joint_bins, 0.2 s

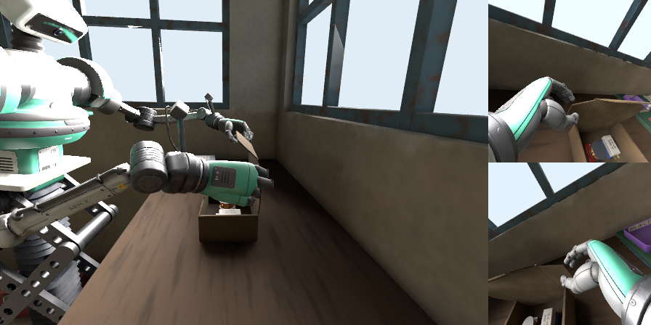R joints 18 30 1 103 61 -48 43, 597 -217 194, 33 83 -44, 94 -35 5, 26, tips 15 27 124, 24 67 125, 6 68 125, -10 40 66, -22 39 60. L joints 41 57 -37 102 80 -29 46, 591 163 217, 19 -82 -53, -98 -14 -13, 26, tips 15 -27 124, 23 -67 125, 6 -67 125, -10 -41 66, -21 -39 59. Torso joints 272. Base. Camera 554 -697 360, 6 97 -25, 100 -5 2

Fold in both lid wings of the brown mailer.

128 128 128 128 128 128 128 68 128 128 128 128 128 128 128 128 128 128 128 128 128 128 128 109 120 136 136 62 134 204 68 128 128 128 128 128 128 128 128 128 128 128 128 128 128 128 128 128 128 128
